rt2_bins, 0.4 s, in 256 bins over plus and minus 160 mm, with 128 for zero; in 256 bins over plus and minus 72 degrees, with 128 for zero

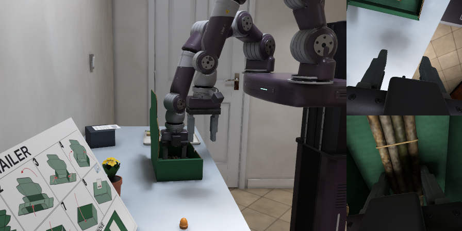R 445 -5 16, 1 0 -100, 100 -2 1, 55. L 392 177 163, 1 0 -100, -100 0 -1, 58. Base. Camera 639 1087 413, -17 -97 -19, -99 17 1

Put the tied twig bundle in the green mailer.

0 128 128 129 128 128 128 67 128 128 128 128 128 128 96 128 128 128
